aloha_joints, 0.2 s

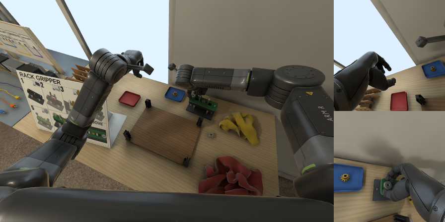R joints 82 20 -101 86 50 -93 121, 534 -121 98, 1 1 -100, 65 -76 0, 25, tips 15 27 124, 24 67 125, 6 66 125, -10 40 65, -22 39 58. L joints 39 23 -29 121 15 -88 33, 522 131 257, 35 -7 -93, -93 11 -36, 13, tips 15 -27 124, 15 -66 125, 6 -44 74, -10 -40 66, -21 -39 60. Torso joints 344. Base. Head 2 55. Camera 70 3 624, 56 2 -83, 4 -100 0
[0.686, 0.409, -0.508, 2.103, 0.265, -1.536, 0.579, 0.14, 0.015, -0.027, 0.124, 0.015, -0.066, 0.125, 0.006, -0.044, 0.074, -0.010, -0.040, 0.066, -0.021, -0.039, 0.060, 1.431, 0.347, -1.768, 1.502, 0.872, -1.629, 2.110, 0.26, 0.015, 0.027, 0.124, 0.024, 0.067, 0.125, 0.006, 0.066, 0.125, -0.010, 0.040, 0.065, -0.022, 0.039, 0.058, 0.344, 0.000, 0.000, 0.000, 0.036, 0.961]

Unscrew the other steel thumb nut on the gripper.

[0.690, 0.408, -0.507, 2.105, 0.268, -1.540, 0.578, 0.14, 0.015, -0.027, 0.124, 0.015, -0.067, 0.125, 0.006, -0.044, 0.073, -0.010, -0.040, 0.066, -0.021, -0.039, 0.060, 1.403, 0.229, -1.712, 1.293, 0.986, -1.808, 2.332, 0.22, 0.015, 0.026, 0.124, 0.023, 0.064, 0.125, 0.007, 0.060, 0.125, -0.010, 0.040, 0.066, -0.022, 0.039, 0.060, 0.342, 0.000, 0.000, 0.000, 0.036, 0.961]
